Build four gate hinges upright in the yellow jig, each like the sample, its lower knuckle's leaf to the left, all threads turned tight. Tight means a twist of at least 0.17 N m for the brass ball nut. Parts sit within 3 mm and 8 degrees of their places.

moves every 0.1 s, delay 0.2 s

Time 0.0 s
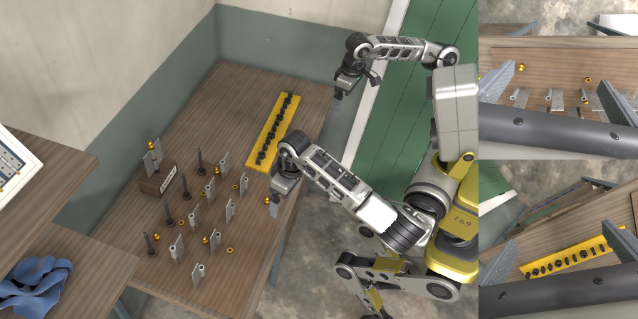C549 R584705485500600500443500418110e653668497 L530714397500600500443500418110e584678353

hold
R500498500 L500498500
R500495500e500495500 L500494500e500495500
R500490500e500488500 L500489500e500489500
R500484500e500482500 L500485500e500483499
R500479500e500480500 L500480500e500480500
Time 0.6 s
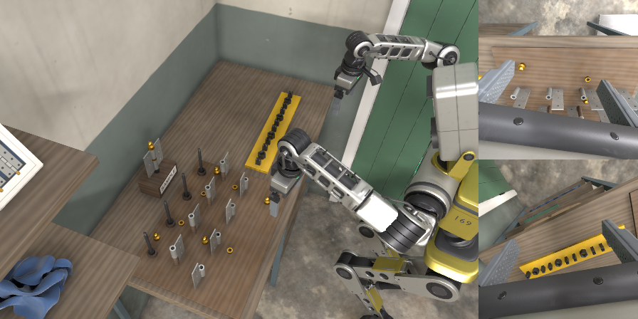C549 R584704485500600500443500418110e653667497 L530713397500600500443500418110e584677353

R500475500e499479499 L500475500e500478501
R500475500e499479499 L500474500e500477502
R500476500e499479500 L500476500e500478501
R500478500e500479500 L500479500e500479500
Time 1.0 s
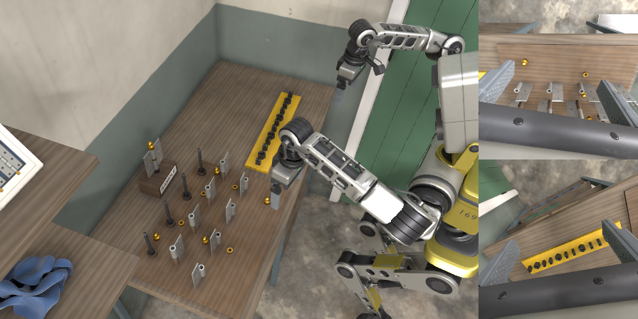C549 R584694485500600500443500418110e652659497 L530703397500600500443500418110e584669354

R500479500e500479500 L500480500e500479500
R500479500e500479500 L500479500e500479500
R500479500e500479500 L500478500e500479500
R500480500e500479500 L500480500e500479500
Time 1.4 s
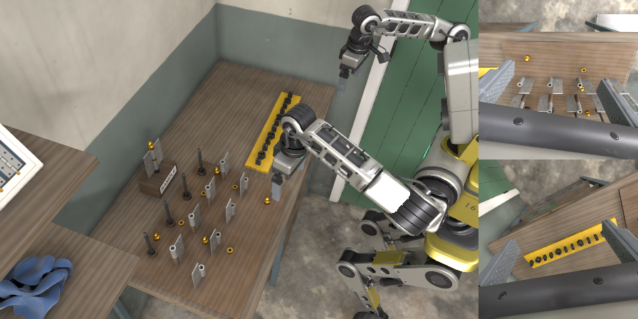C549 R584684485500600500443500418110e652650496 L530694397500600500443500418110e585659354

R500480500e500479500 L500480500e500479500
R500479500e500479500 L500479500e500479500
R500478500e500479500 L500478500e500479500
R500479500e500479500 L500479500e500479500
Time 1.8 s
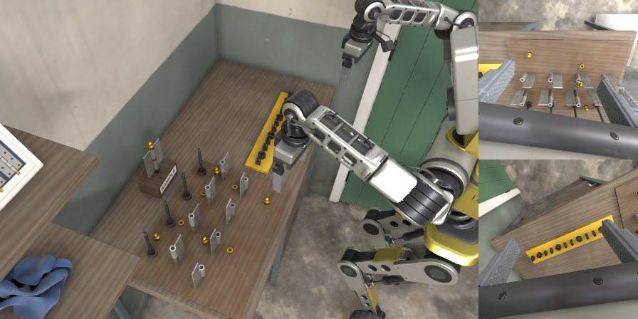C549 R584675485500600500443500418110e652641496 L530684397500600500443500418110e585650354

R500480500e500479500 L500480500e500479500
R500480500e500479500 L500480500e500479500
R500479500e500479500 L500480500e500479500
R500479500e500479500 L500479500e500479500
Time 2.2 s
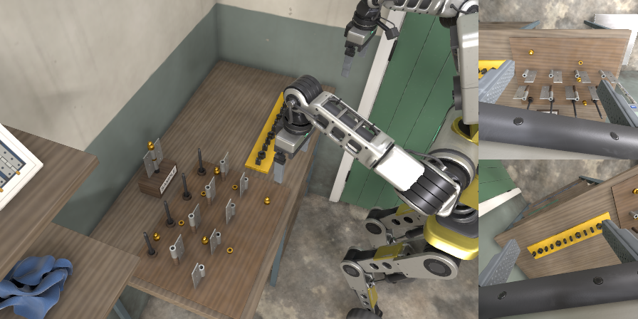C549 R584666485500600500443500418110e652631496 L530675397500600500443500418110e585641354

R500480500e500479500 L500479500e500479500
R500481500e501479501 L500481500e500480499
R500484500e501479502 L500485500e500481498
R500489500e501483502 L500489500e500485498
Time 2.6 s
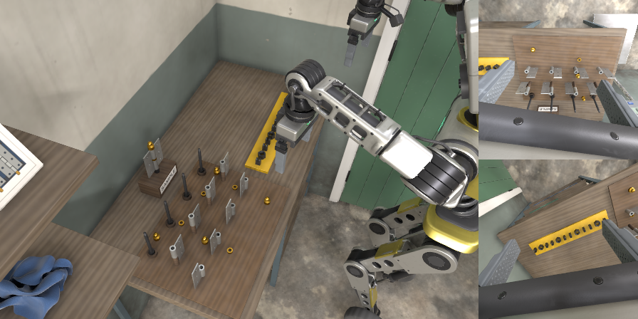C549 R584657485500600500443500418110e652622496 L530666397500600500443500418110e585632354

R500495500e501491501
hold
hold
hold
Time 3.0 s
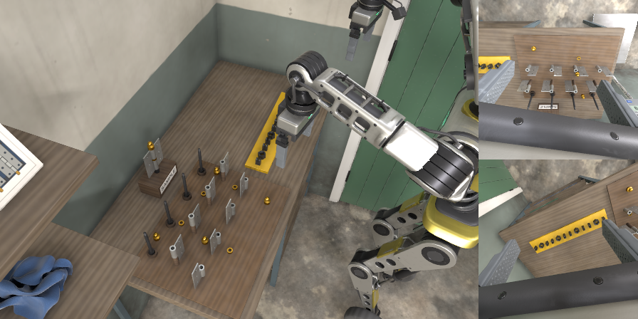C549 R584653485500600500443500418110e653615497 L530663397500600500443500418110e585626353

hold
L500499500
hold
L499499500500499501500
L498499500500498502500
L497499501501496503500
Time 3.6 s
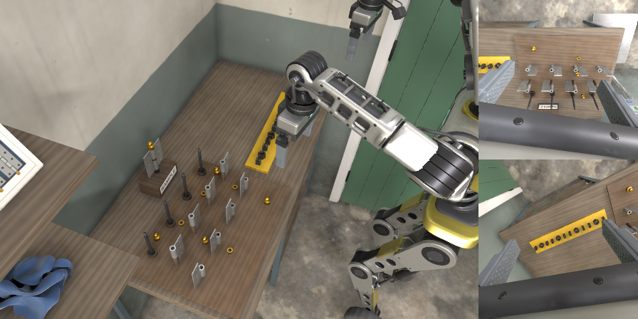C549 R584653485500600500443500418110e653616497 L530662397500600500443500418110e585626353

L496499501501494504500e500503496
L494499501501493506500e500504494
L493498502502492507500e501504494
L491497502503491509500e502504493
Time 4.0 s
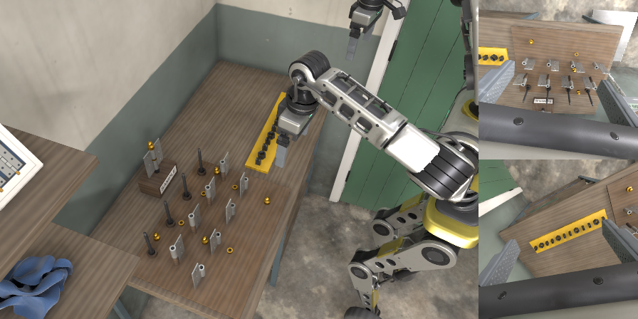C549 R584653485500600500443500418110e653616497 L529662398495600501449498414110e585626352

L488495502504489512500e504504491
L484491502506490516500
L482488501506495519500
L481486499505502520500e513502487
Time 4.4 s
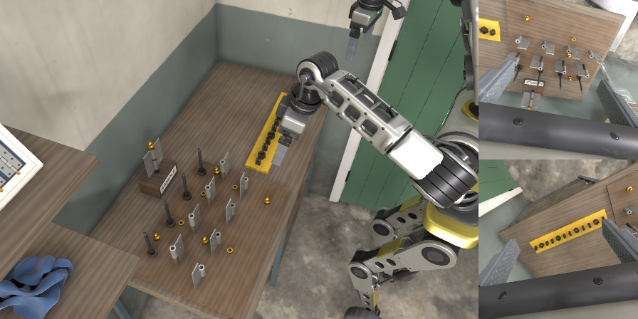C549 R584653485500600500443500418110e653616497 L524660398479598504462496407110e586628349

L480485498503507521500e516500487
L481482497501509523500e518501486
L483479497500510524500e519502485
L485476497499512525500e519504484
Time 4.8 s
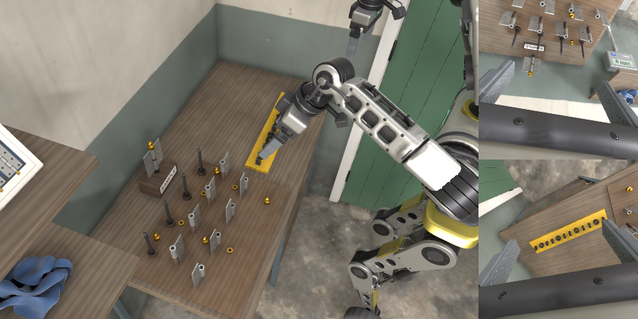C549 R584653485500600500443500418110e653616497 L516654398451586512461490409110e591628344

L487474498498513527500e520506484
L491472499498514528500e521508483
L495472501498515528500e520511482
L498476502498516527500e516517480
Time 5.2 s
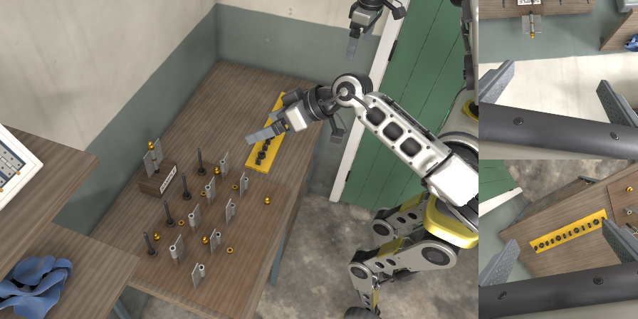C549 R584653485500600500443500418110e653616497 L509644397424562522452471417110e599630337

L501483503498517526500e512523478
L505486507499518526500e508528478
L512486513500520527500e505531480
L519485518500520529500e503532482
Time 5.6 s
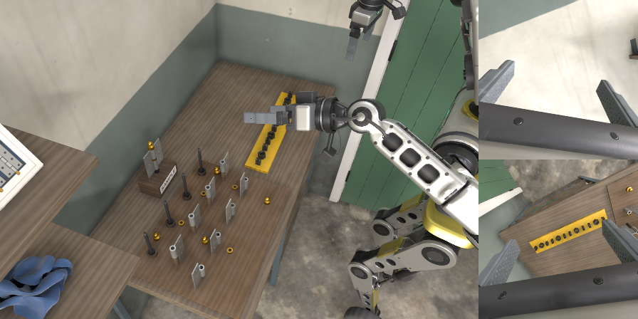C549 R584653485500600500443500418110e653616497 L509634398414529542449449431110e606637329

L522478517498518534500e500531485
L520469510495514538500e498525490
L517467503493509539500e498517494
L519472502491507538500e497516495
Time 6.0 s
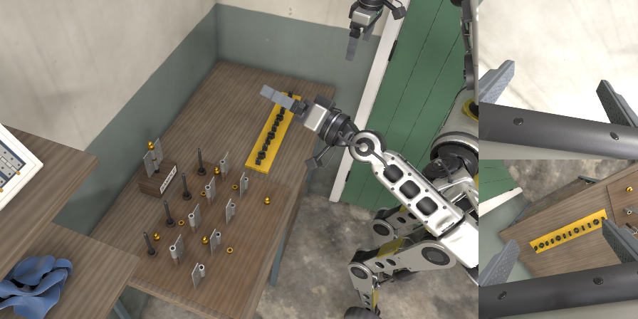C549 R584653485500600500443500418110e653616497 L517626405424491565462425445110e608651321

L524480504489507537500e496515496
L527488506487508536500e496515496
L530498509485508535500e496514497
L531510512482509534500e495514498
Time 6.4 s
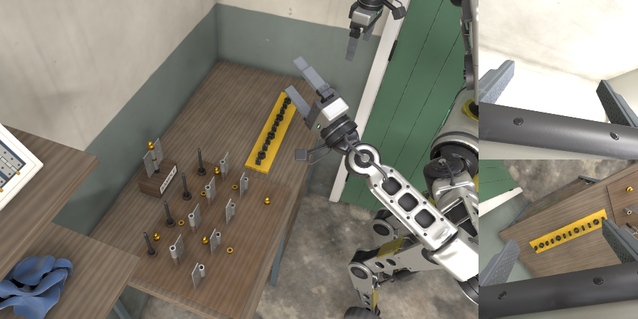C549 R584653485500600500443500418110e653616497 L526615406446464576505409460110e607658318

L531520514481510532500e494515498
L530530513479510530500e494513499
L527538511477511529500e494512499
L524546509476511527500e494510500
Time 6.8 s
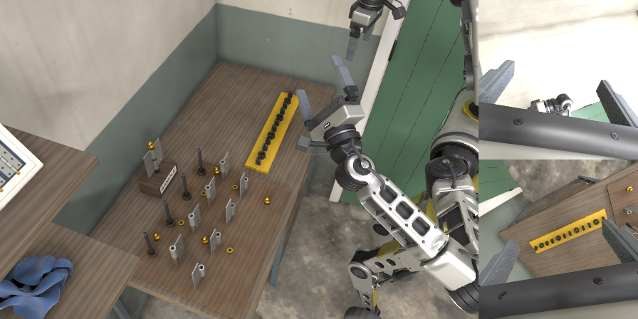C549 R584653485500600500443500418110e653616497 L540621411476466591547414480110e605664317

L519553505475511525500e494511500
L515557501474511523500e492511501
L510559496473510520500e493509501
L506560491472510518500e493508501
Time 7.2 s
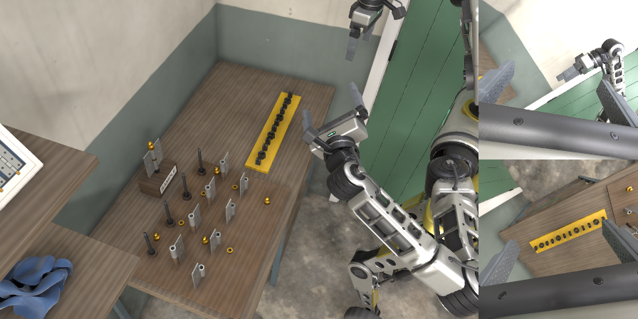C549 R584653485500600500443500418110e653616497 L550641414500497600576435498110e602669317

L502560486472509517500e492508502
L498558481472508515500e492509502
L495555477472507512500e492508502
L493550473472507511500e491505503
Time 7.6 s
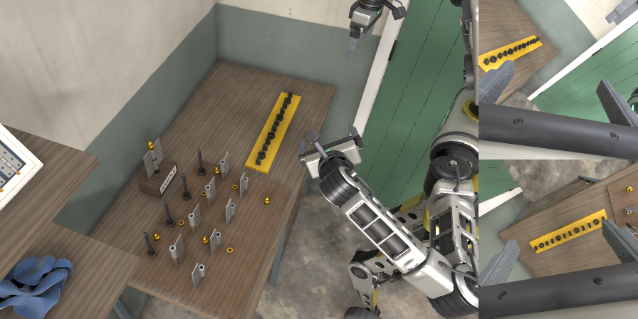C549 R584653485500600500443500418110e653616497 L552667409509538592591460508110e600673317

L491545470473506509500e492506502
L490541468474505508500e493506502
L490535467475504507500e493505502
L490530466476503505500e494503502
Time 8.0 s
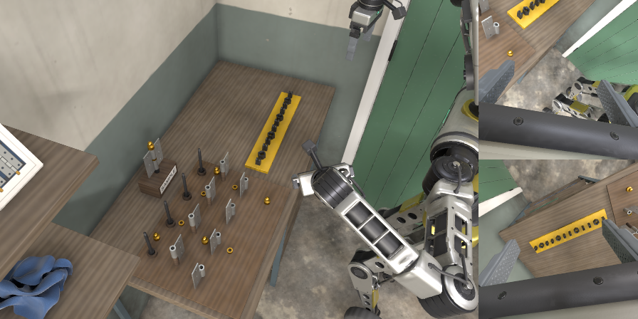C549 R584653485500600500443500418110e653616497 L548688397508572569597478511110e597676318

L490524467478501504500e494504501
L491520468479501503500e494504502
L492515470481501503500e494503501
L493512472483500502500e495502501
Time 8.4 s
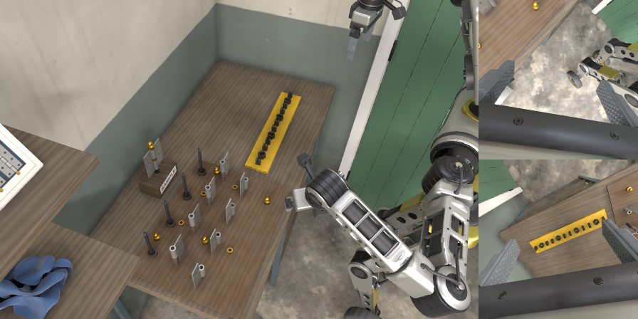C549 R584653485500600500443500418110e653616497 L544701383504591541599490513110e594678319

L494509474484499502500e496501501
L495506477486499501500e496501501
L496504480488500501500e496501501
L497503483490500501500e497501500
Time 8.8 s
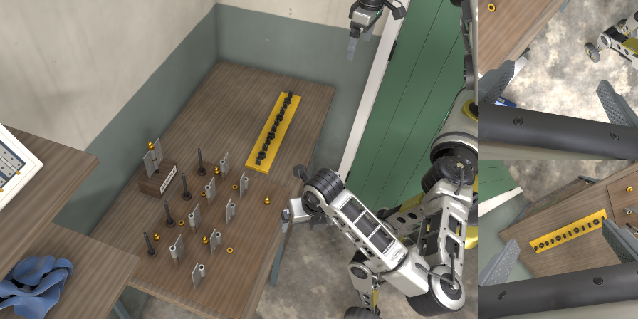C549 R584653485500600500443500418110e653616497 L541705371501599517599497515110e592679320

L498502487492499500500e497501500
L498501490494499500500e497501500
L499501494496499500500e498501500
L500500496e500500500
